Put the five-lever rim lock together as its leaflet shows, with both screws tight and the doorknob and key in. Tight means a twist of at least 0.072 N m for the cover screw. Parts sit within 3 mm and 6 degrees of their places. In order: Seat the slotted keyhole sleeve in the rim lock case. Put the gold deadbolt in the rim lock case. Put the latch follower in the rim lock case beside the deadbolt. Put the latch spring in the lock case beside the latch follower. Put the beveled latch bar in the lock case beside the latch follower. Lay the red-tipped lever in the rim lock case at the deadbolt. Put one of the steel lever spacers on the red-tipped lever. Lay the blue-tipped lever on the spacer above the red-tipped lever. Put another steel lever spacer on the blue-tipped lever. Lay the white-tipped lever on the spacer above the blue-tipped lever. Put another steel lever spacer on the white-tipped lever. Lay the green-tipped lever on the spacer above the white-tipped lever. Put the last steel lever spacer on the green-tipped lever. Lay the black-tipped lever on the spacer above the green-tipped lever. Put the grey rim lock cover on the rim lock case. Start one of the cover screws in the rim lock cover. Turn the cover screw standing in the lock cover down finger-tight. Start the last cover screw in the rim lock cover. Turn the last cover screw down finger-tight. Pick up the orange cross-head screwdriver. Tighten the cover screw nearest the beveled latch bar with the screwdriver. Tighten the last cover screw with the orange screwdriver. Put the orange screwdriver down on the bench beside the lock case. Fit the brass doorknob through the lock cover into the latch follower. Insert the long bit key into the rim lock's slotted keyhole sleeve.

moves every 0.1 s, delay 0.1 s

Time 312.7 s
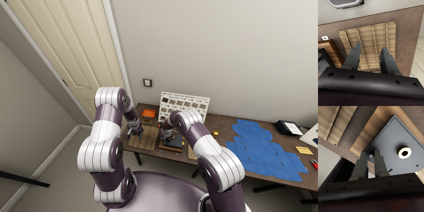C545 R515696347500600500580500560015e529580311 L461677351501600501414500552046e461558317

R500499500499497500500
R500499499500477500500
R501499499500456500500
R501499498500447500500
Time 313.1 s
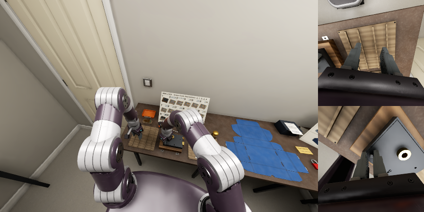C545 R514696347500600499564500577015e529580311 L461677351501600501414500552046e461558317

R501499499500445500500
R501499499500445500500
R501499499500444500500
R501500499500444501500
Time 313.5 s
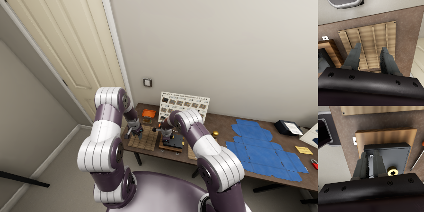C545 R515696348501600499487501599015e529580311 L461677351501600501414500552046e461558318

R501500498500445501500
R501499498500446500500
R500499499500445500500
R500499499500444500500
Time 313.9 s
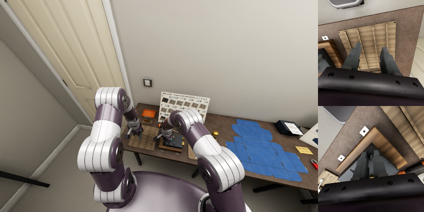C545 R515696347500600499418501557015e529580311 L461677351501600501414500552046e461558317

R501499499500445500500
R501499499500444500500
R501499499500444500500
R501499498500445500500
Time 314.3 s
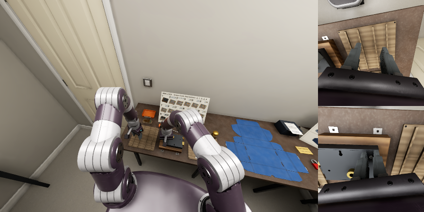C545 R515696348500600499403500477015e529580311 L461677351501600501414500552046e461558317

R501499498500445500500
R501499499500445500500
R501499499500445500500
R501499499500445500500
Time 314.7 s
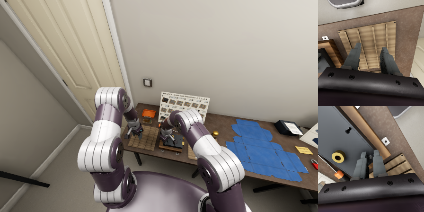C545 R515696348501600499450499413015e529580311 L461677351501600501414500552046e461558318

R501499499500448500485
R500499499500468500500
R500499499500488500500
R501500497
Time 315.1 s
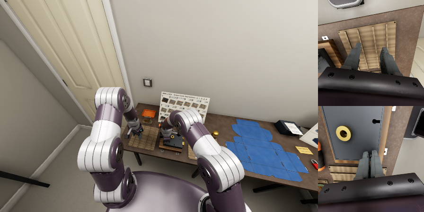C545 R514696348501600499508499400007e528580311 L461677351501600501414500552046e461558317

R501500497500504500500
R501500497500524500500
R501500497500544500500
R501500497500554500500
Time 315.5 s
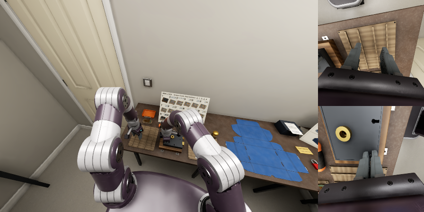C545 R515696348501600500486500401007e529580311 L461677351501600501414500552046e461558317

R501500497500557500500
R501500497499556500500
R501500497499556500500
R500499498500557500500
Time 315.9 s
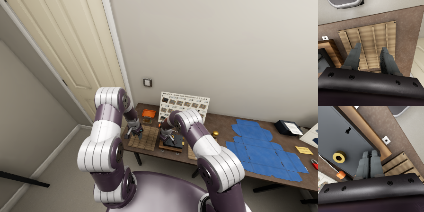C545 R515696348501600499418500443007e528580311 L461677351501600501414500552046e461558317

R500499498500556500500
R500499498500555501500
R501499498501556501500
R501499498500556500500
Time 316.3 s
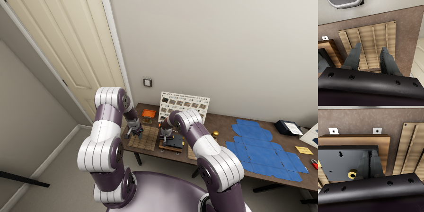C545 R514696347500600499403501523007e529580311 L461677351501600501414500552046e461558317

R501499498500556500500
R501499498500555500500
R502499498500556500500
R502499498500555500500
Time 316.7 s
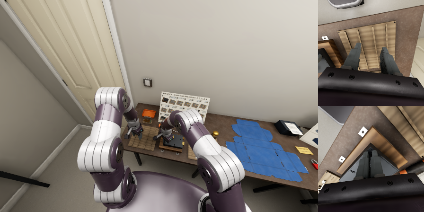C545 R514696347500600499452501588007e529580311 L461677351501600501414500552046e462558317

R502499498500555500500
R502499497500555499500
R502499497500555499500
R501499497500555500500
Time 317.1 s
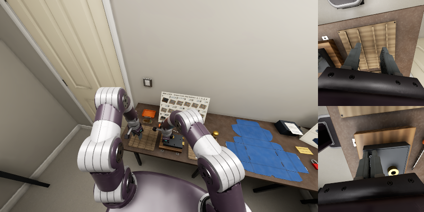C545 R515696348500600500532500595007e529580311 L461677351501600501414500552046e461558317

R501499497500552500500
R501499497500533500500
R500499498500512500500
hold
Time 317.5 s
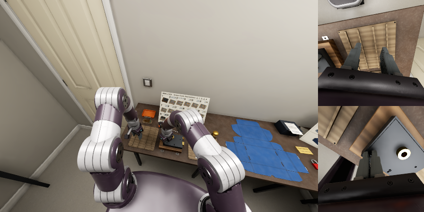C545 R515696347500600500580500560007e529580311 L461677351501600501414500552046e461558317

hold
R500499498500499500514
R501501499500500500506
R501499501
